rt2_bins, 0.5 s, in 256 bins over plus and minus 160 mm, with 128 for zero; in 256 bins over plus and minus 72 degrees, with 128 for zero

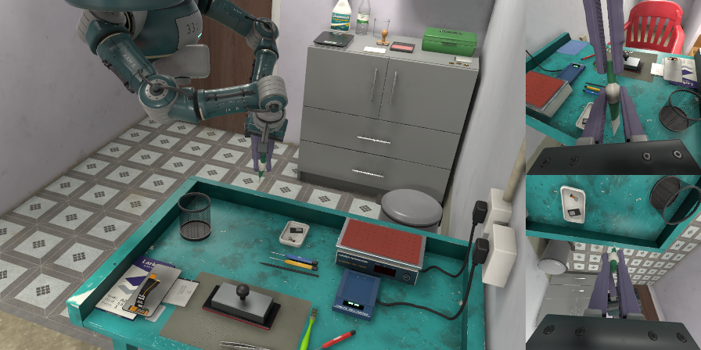R 381 -120 930, -20 43 -88, -98 -17 14, 11. L 371 -101 887, 37 -80 -47, -91 -42 0, 19. Camera 718 -1079 1497, -28 80 -52, 93 35 4

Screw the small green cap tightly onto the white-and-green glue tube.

0 128 128 127 93 156 36 230 128 128 128 128 128 128 215
